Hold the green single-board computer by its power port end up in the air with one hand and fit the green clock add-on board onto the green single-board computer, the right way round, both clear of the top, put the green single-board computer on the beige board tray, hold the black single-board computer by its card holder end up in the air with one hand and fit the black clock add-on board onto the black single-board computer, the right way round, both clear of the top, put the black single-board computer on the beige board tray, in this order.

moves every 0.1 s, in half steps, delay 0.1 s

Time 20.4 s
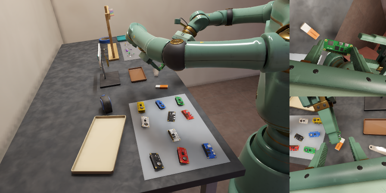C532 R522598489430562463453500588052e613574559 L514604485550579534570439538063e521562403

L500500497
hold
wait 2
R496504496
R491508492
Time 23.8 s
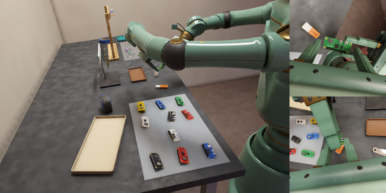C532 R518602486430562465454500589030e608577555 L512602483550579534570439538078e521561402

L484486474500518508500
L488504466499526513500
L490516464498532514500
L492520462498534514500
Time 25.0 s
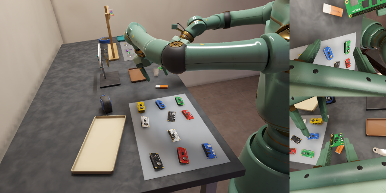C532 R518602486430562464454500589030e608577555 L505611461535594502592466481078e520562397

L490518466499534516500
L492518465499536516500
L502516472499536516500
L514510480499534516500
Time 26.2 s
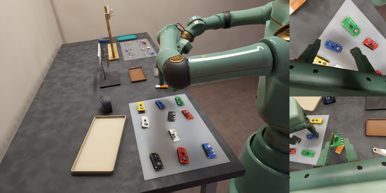C532 R518603486430562464454500589030e608577555 L516618450493599488558494419078e520568385

L537504493499534516500
L538504492498534514500
L537504493498534514500
L537504493499534516500
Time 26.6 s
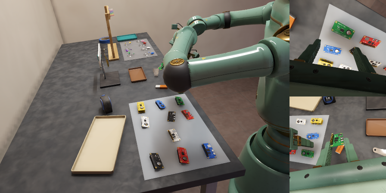C532 R518602486430562465454500589030e608577555 L524619448479597490535498406078e520569383

L532508495500530514500
L525516496500526511500
L516524498499518507500
L506526497
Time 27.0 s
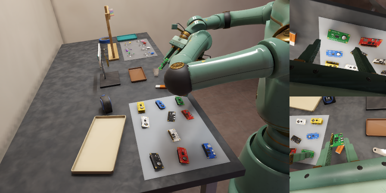C532 R518602486430562465454500589030e608577555 L530622447467594496514501401078e520572383

L500518497500502500500e507526496
Le504516498
hold
hold
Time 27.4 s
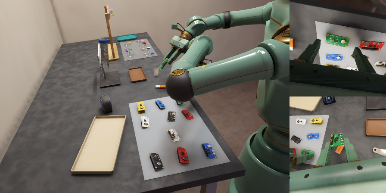C532 R518602486430562465454500589030e608577555 L530625447467594496512500401078e521577382

L500500500
hold
hold
L493508499
L484520499
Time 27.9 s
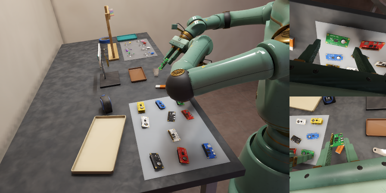C532 R518602486430562465454500589030e608577555 L530625447467594496512500401078e521577382

L482528499
L484530499
L489528498
L493520499
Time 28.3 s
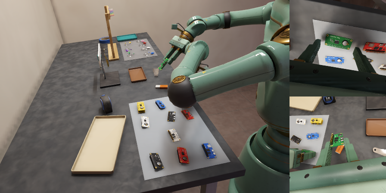C532 R518602486430562465454500589030e608577555 L526631447467594496512500401078e523582380

L497510500
hold
hold
hold
L500498500500500500460
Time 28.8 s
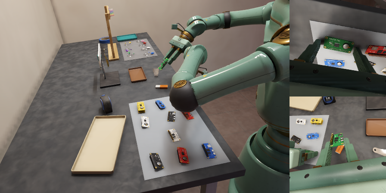C532 R518602486430562465454500589030e608577555 L525634447467594496512500401078e523585380

L500498500500500500460
L501498499500500500460
L501498499500500500490
L500498500500500500490
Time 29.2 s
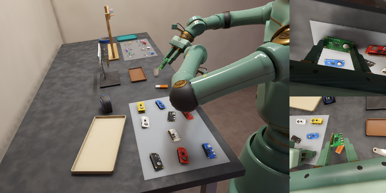C532 R518602486430562465454500589030e608577555 L525634447467594496512500401063e523584379

L500498500500500500490
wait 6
L506488500
L507474501
L506462500500496500500
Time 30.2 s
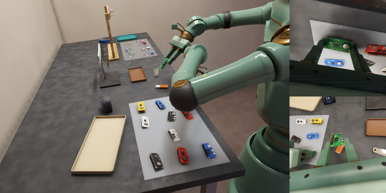C532 R518602486430562465454500589030e608577555 L525633447467594496512500401063e523584380

L501456501500490497500
L490466505500482492500
L478482506498472487500
L472490507498468484500
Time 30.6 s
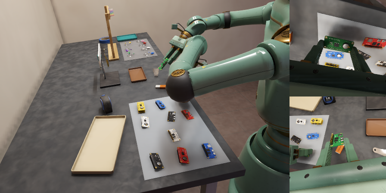C532 R518602486430562465454500589030e608577555 L525625447470595494520500402063e521576382

L470492505501468484500
L469492507500466486500
L469494507500466486500e499494513
L471494508500466486500e500496511
